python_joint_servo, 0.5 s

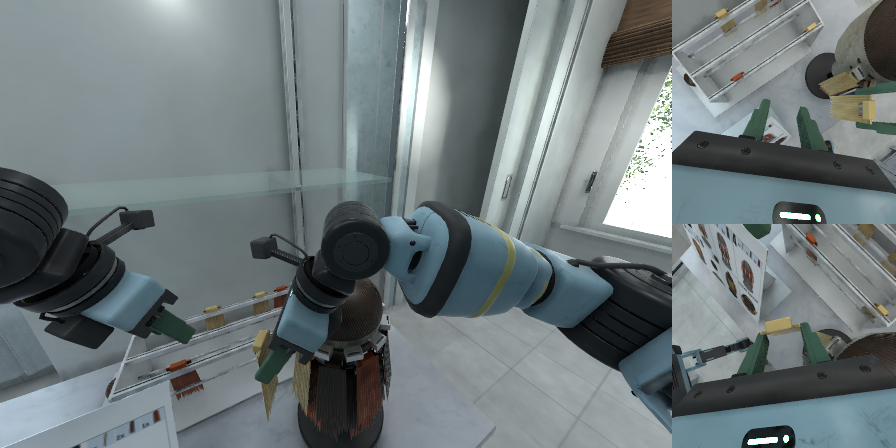R joints 123 20 -76 104 98 -72 2, 450 64 319, 5 52 -86, 99 -11 0, 45. L joints 144 56 -90 124 95 -81 -133, 471 204 353, 42 -17 -89, -38 -93 0, 39. Torso joints 392. Base. Camera 212 -7 597, 94 -7 -34, -7 -100 0
right.servo_j([2.151, 0.346, -1.332, 1.815, 1.706, -1.265, 0.035])
right.gripper.move(0.045)
left.servo_j([2.520, 0.982, -1.577, 2.166, 1.653, -1.419, -2.315])
left.gripper.move(0.039)
torso.move(0.392)
base.move(0.000, 0.000, 0.000)

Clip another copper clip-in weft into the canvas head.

right.servo_j([2.172, 0.377, -1.405, 1.998, 1.434, -1.157, 0.555])
right.gripper.move(0.034)
left.servo_j([2.406, 0.953, -1.739, 2.023, 1.426, -1.444, -1.943])
